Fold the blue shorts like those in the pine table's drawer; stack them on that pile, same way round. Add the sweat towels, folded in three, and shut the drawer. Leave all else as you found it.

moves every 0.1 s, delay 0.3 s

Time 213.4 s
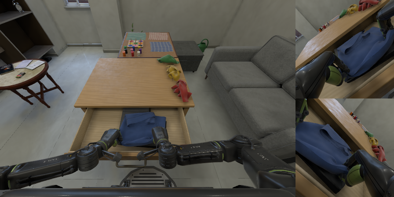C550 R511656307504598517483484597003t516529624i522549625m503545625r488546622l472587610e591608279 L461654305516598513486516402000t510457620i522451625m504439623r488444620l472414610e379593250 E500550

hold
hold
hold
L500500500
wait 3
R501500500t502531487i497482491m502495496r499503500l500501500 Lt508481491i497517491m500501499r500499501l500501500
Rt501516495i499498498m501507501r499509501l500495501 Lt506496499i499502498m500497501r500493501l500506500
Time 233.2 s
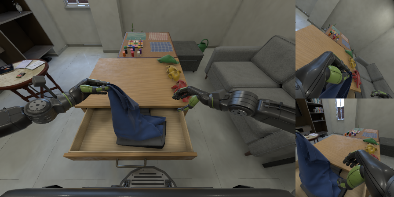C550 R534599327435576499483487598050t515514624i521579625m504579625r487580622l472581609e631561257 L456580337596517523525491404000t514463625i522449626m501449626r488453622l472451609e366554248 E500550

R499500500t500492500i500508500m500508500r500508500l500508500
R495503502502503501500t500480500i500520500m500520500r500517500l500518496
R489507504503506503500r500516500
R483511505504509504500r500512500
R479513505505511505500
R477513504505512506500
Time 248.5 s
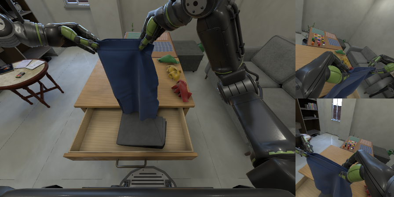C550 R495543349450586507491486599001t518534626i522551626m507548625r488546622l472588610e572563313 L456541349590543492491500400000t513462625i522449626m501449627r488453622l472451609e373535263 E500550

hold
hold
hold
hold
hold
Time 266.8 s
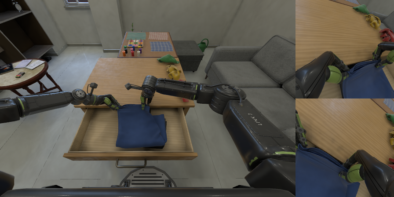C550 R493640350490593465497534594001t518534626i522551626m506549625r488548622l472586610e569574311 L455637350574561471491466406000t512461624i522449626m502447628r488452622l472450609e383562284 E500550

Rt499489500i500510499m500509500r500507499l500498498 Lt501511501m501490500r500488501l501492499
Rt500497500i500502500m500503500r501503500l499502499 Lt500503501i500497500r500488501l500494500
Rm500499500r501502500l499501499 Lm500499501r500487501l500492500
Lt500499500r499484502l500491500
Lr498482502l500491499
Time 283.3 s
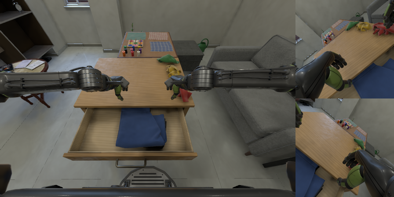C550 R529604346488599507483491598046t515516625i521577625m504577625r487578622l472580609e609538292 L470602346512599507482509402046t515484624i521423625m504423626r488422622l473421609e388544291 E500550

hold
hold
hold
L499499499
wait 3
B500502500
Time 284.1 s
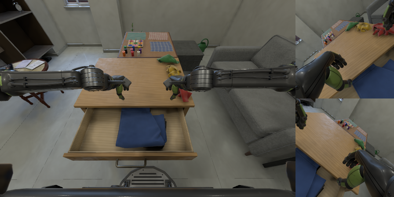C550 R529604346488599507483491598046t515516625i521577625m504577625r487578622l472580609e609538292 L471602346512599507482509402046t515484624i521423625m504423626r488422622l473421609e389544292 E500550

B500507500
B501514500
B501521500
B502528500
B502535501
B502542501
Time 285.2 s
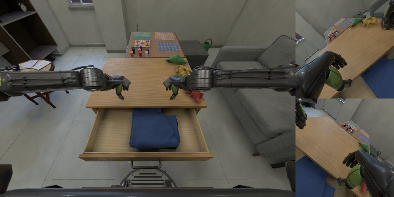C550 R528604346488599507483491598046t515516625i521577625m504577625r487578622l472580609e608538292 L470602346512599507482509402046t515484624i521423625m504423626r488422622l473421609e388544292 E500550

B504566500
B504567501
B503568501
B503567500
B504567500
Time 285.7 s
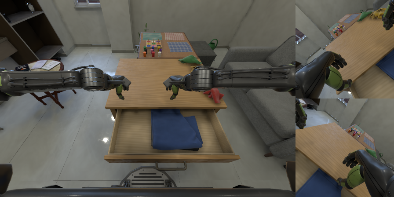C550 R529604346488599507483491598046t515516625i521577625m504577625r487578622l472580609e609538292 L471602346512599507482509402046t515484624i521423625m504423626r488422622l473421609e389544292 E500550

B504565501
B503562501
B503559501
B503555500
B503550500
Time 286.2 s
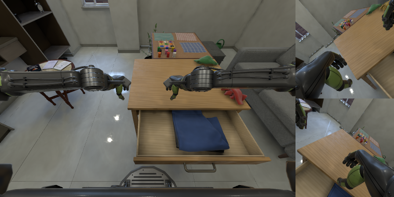C550 R529604346488599507483491598046t515516625i521577625m504577625r487578622l472580609e606538292 L471602346512599507482509402046t515484624i521423625m504423626r488422622l473421609e386544292 E500550

B502545500
B502539501
B502532500
B502526500
B501519500
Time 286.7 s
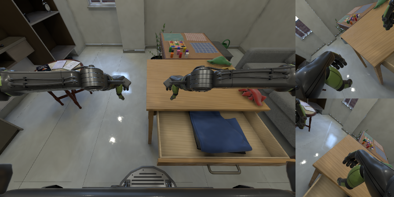C550 R529604346489599507483491598046t515516625i521577625m504577625r487578622l472580609e608538292 L471602346512599507482509402046t515484624i521423625m504423626r488422622l473421609e388544292 E500550

B500511500
B500504500
B504504499
B510509497
B516517495
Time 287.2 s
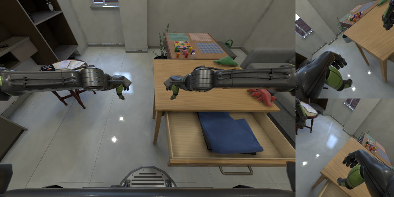C550 R529604346489599507483491598046t515516625i521577625m504577625r487578622l472580609e610538292 L471602346512599507482509402046t515484624i521423625m504423626r488422622l473421609e390544292 E500550

B522523493
B528529491
B533535489
B537539488
B541543487
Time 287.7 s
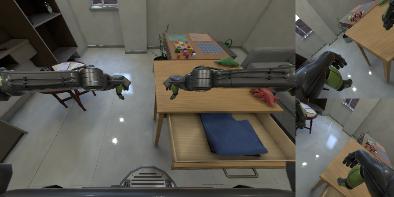C550 R528604347488599507483491598046t515516625i521577625m504577625r487578622l472580609e608538293 L470602347512599507482509402046t515484624i521423625m504423626r488422622l473421609e388544292 E500550

B544546486
B546548484
B548550484
B549551484
B549550485
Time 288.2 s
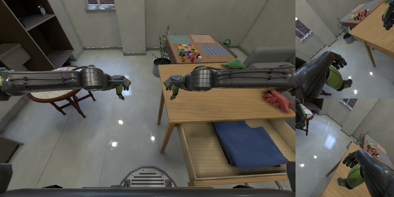C550 R529604346488599507483491598046t515516625i521577625m504577625r487578622l472580609e606538294 L471602347512599507482509402046t515484624i521423625m504423626r488422622l473421609e386544295 E500550

B547549485
B545547485
B542544486
B539540488
B534535489
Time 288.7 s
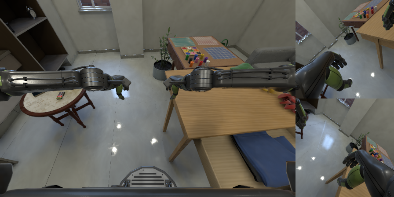C550 R529604346488599507483492598046t515516625i521577625m504577625r487578622l472580609e607538294 L471602346512599507482509402046t515484624i521423625m504423626r488422622l473421609e387544294 E500550

B529530490
B524525492
B518519494
B512512496
B505506498
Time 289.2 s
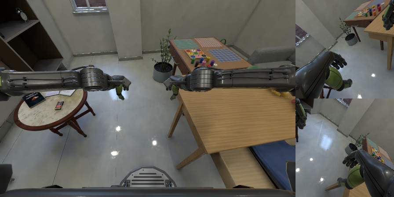C550 R529604346488599507483492598046t515516625i521577625m504577625r487578622l472580609e609538292 L471602346512599507482509402046t515484624i521423625m504423626r488422622l473421609e388544292 E500550

B503503498
B507504496
B514507492
B521511488
B528514483
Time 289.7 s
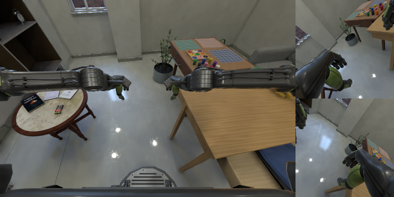C550 R529603346488599507483491598046t515516625i521577625m504577625r487578622l472580609e609538293 L471601346512599507482509402046t515484624i521423625m504423626r488422622l473421609e388544293 E500550

B534517480
B539520477
B543522474
B548524471
B552526469
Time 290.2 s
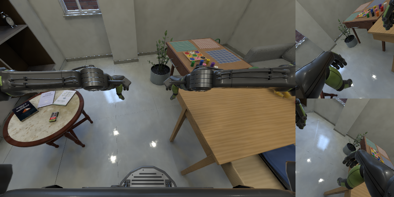C550 R529604346488599507483491598046t515516625i521577625m504577625r487578622l472580609e608538294 L471602347512599507482509402046t515484624i521423625m504423626r488422622l473421609e388544296 E500550

B556528467
B559529465
B561530464
B562531464
B562531463
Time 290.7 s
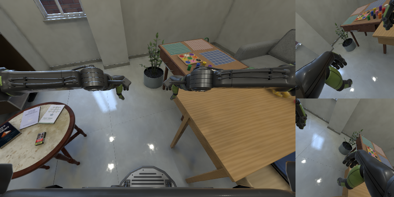C550 R529604346488599507483491598046t515516625i521577625m504577625r487578622l472580609e608538295 L471602347512599507482509402046t515484624i521423625m504423626r488422622l473421609e388544297 E500550

B562531463
B561530464
B559529465
B557529466
B555528468
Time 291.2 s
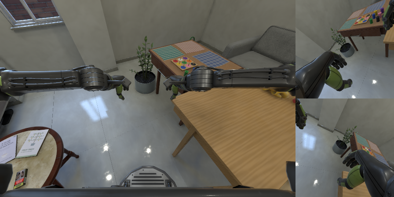C550 R529604346488599507483491598046t515516625i521577625m504577625r487578622l472580609e608538294 L471602346512599507482509402046t515484624i521423625m504423626r488422622l473421609e388544297 E500550

B551526470
B546523472
B542521475
B537518478
B531516482
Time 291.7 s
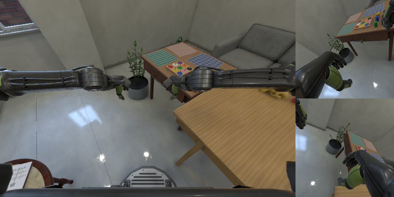C550 R529604346488599507483492598046t515516625i521577625m504577625r487578622l472580609e609538293 L471602346512599507482509402046t515484624i521423625m504423626r488422622l473421609e389544294 E500550

B524513485
B518510489
B512506493
hold
hold
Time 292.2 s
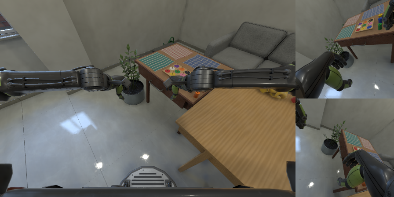C550 R529604345488599506483492598046t515516625i521577625m504577625r487578622l472580609e609538292 L471602346512599507482509402046t515484624i521423625m504423626r488422622l473421609e389544292 E500550

hold
hold
hold
hold
hold
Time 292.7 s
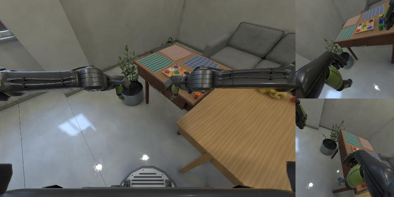C550 R529603346488599507483491598046t515516625i521577625m504577625r487578622l472580609e609538293 L471601346512599507482509402046t515484624i521423625m504423626r488422622l473421609e388544292 E500550

hold
hold
hold
hold
E489498
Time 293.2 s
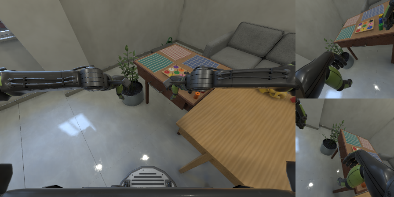C550 R529604346488599507483491598046t515516625i521577625m504577625r487578622l472580609e609538292 L471602346512599507482509402046t515484624i521423625m504423626r488422622l473421609e389544292 E500550

E468492
E438484
E406476
E378469
E357464
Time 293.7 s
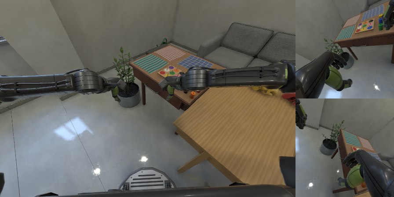C548 R516604348488599505472491596046t515516625i521577625m504577625r487578622l472580609e602538304 L458602342511599508493509401046t515484624i521423625m504423626r488422622l473421609e383544279 E494548

E345460
E341459
E346460
E360464
E382470
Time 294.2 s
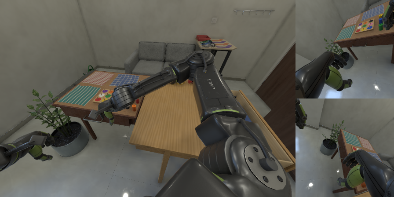C536 R424608320488599494411491544046t515516625i521577625m504577625r487578622l472580609e515543353 L390606273501599514569509428046t515484624i521423625m504423626r488422622l473421609e386549175 E446536

E411478
E445486
hold
hold
hold
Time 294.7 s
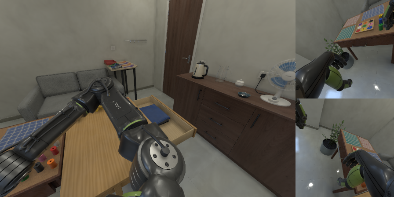C528 R388611268492599489401491492046t515516625i521577625m504577625r487578622l472580609e449545343 L383609210494599512596509474046t515484624i521423625m504423626r488422622l473421609e430551123 E415528

hold
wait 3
E511503
E532509
E563516
E594524
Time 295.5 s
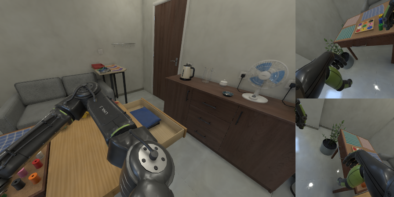C528 R388611266492599489401491491046t515516625i521577625m504577625r487578622l472580609e448546342 L383609208494599512596509475046t515484624i521423625m504423626r488422622l473421609e431552122 E415528

E622531
E642536
E655540
E659541
E654540
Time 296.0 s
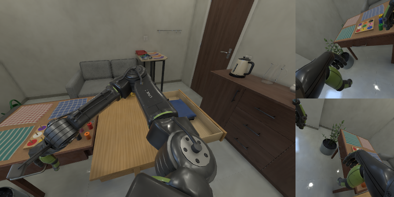C535 R420609316488599494409491540046t515516625i521577625m504577625r487578622l472580609e509543354 L388607268501599514572509432046t515484624i521423625m504423626r488422622l473421609e389549169 E443535

E640536
E618530
E589522
E555514
hold
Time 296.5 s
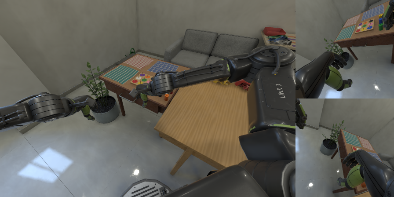C547 R506604349487599504465491593046t515516625i521577625m504577625r487578622l472580609e595539311 L449602338510599509501509400046t515484624i521423625m504423626r488422622l473421609e379545269 E489547

hold
hold
hold
hold
hold
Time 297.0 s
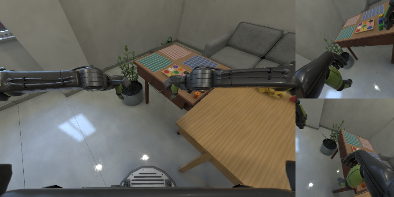C550 R529604346488599507483491598046t515516625i521577625m504577625r487578622l472580609e609538292 L471602346512599507482509402046t515484624i521423625m504423626r488422622l473421609e389544292 E500550

hold
B503503497
B508509491
B515516484
B521523477
B528529471
B534535465
B538540459
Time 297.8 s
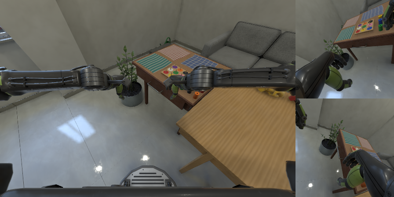C550 R528603347488599507483491598046t515516625i521577625m504577625r487578622l472580609e607538294 L470601347511599507482509402046t515484624i521423625m504423626r488422622l473421609e387544295 E500550

B542544455
B546546452
B548548450
B548549449
B548549449
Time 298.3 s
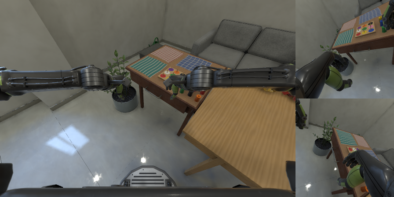C550 R529604347488599507483491598046t515516625i521577625m504577625r487578622l472580609e607538293 L471601347512599507482509402046t515484624i521423625m504423626r488422622l473421609e387544297 E500550

B547548450
B545546453
B542542456
B538538461
B532534466
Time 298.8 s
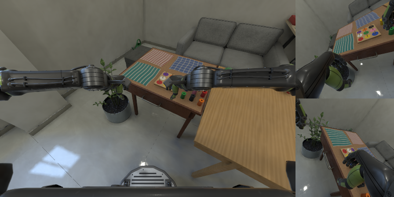C550 R529604346488599507483491598046t515516625i521577625m504577625r487578622l472580609e608538293 L471602346512599507482509402046t515484624i521423625m504423626r488422622l473421609e388544296 E500550

B526528472
B520522478
B514515485
B507507492
B504504496
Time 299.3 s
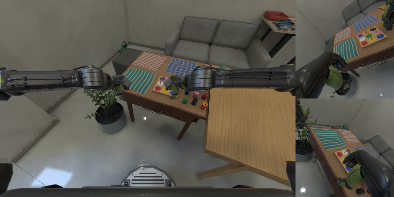C550 R529604346488599507483492598046t515516625i521577625m504577625r487578622l472580609e609538291 L471602346512599507482509402046t515484624i521423625m504423626r488422622l473421609e389544293 E500550

B506509493
B513518486
B520527480
B526535474
B531542469
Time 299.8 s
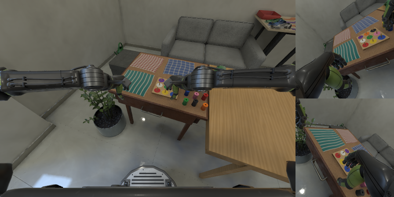C550 R528603346488599507483491598046t515516625i521577625m504577625r487578622l472580609e606538294 L470601346511599508482509402046t515484624i521423625m504423626r488422622l473421609e386544295 E500550

B535547464
B538550461
B540552459
B541553459
B540552460
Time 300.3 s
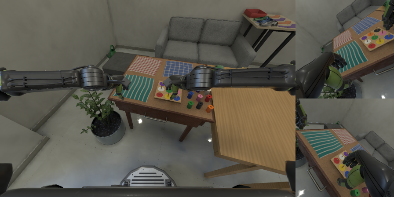C550 R529604346488599507483491598046t515516625i521577625m504577625r487578622l472580609e609538293 L471602347512599507482509402046t515484624i521423625m504423626r488422622l473421609e389544292 E500550

B538550462
B534545466
B530540470
B525533475
B519525480
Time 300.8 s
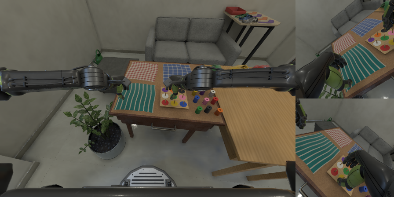C550 R529604346488599507483492598046t515516625i521577625m504577625r487578622l472580609e608538292 L471602346512599507482509402046t515484624i521423625m504423626r488422622l473421609e388544294 E500550

B512517487
B506508494
hold
hold
hold
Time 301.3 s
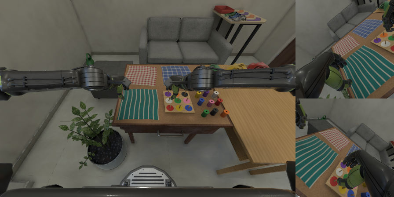C550 R529604345488599506483492598046t515516625i521577625m504577625r487578622l472580609e610538291 L471602346512599507482509402046t515484624i521423625m504423626r488422622l473421609e390544291 E500550

hold
hold
hold
hold
hold
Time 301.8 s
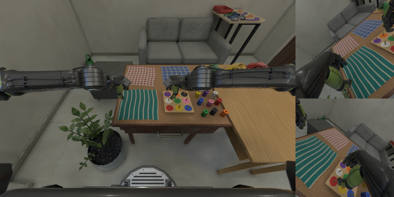C550 R529604346488599507483491598046t515516625i521577625m504577625r487578622l472580609e609538292 L471601346512599507482509402046t515484624i521423625m504423626r488422622l473421609e388544292 E500550

R495503500 L497504500
R489508502499501499500 L494511502499499501500
R483514504498502499500 L490519504498498501500
R480519505498502499500 L489523505498498501500
R479521505498502498500 L489526504498498501500
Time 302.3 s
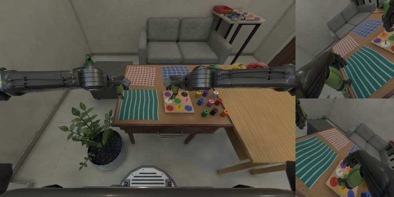C550 R527605346488599506483492598046t515516625i521577625m504577625r487578622l472580609e606539295 L470603347511599507482509402046t515484624i521423625m504423626r488422622l473421609e388545292 E500550

R481522504498502498500 L490525503498499502500
R484522503498502499500e479511515 L491524503498499502500e503508501
R487523502e481511512 L493524503498498501500e503508503
R489524502499501499500 L495524502499498501500e504510503
R491525502499501499500 L496524501499499501500
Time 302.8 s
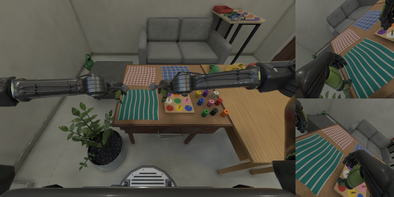C550 R517616349492600502487497599046t515516625i521577625m504577625r487578622l472580609e595544304 L465616349509600503485504401046t515484624i521423625m504423626r488422622l473421609e388551292 E500550

R493525502499501499500 L496523501499499501500
R494526501499501499500 L497523501499499502500
R495524501500501499500 L498520500
R497521501500501499500 L499517500
R499517500 L500512500500499500500
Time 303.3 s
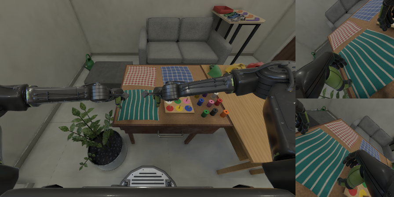C550 R512632350494600500489500599046t515516625i521577625m504577625r487578622l472580609e587553309 L461632351506600500488501401046t515484624i521423625m504423626r488422622l473421609e390557293 E500550

R500511499 L501508499
R501505499
hold
hold
hold
